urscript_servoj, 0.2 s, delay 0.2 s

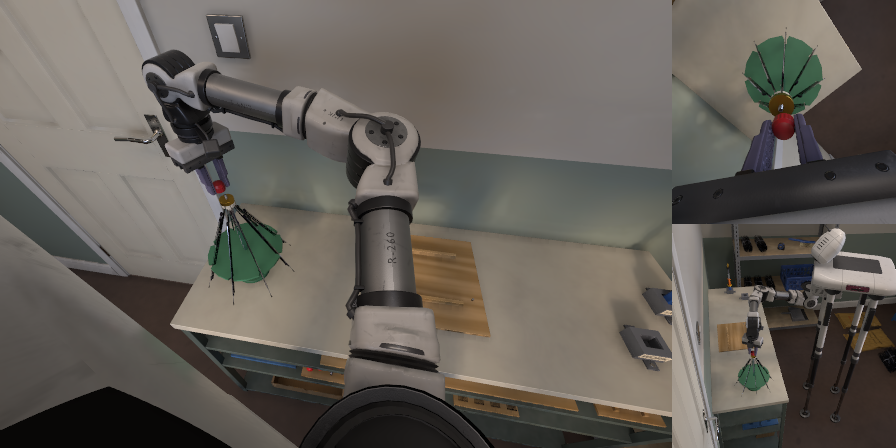R joints -20 105 -86 79 -76 97 -161, 524 507 319, 1 0 -100, -99 14 -1, 25. Torso joints 677. Base. Head 30 47. Camera 239 40 708, 59 34 -73, 50 -87 0
servoj([-0.3487, 1.8343, -1.5035, 1.3863, -1.3338, 1.6897, -2.8122])
rq_move(198)
set_torso([0.677])
set_base([0.000, 0.000, 0.0000])
set_head([0.5249, 0.8210])

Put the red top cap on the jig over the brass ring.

servoj([-0.3279, 1.8333, -1.4994, 1.4167, -1.3324, 1.6857, -2.8018])
rq_move(255)
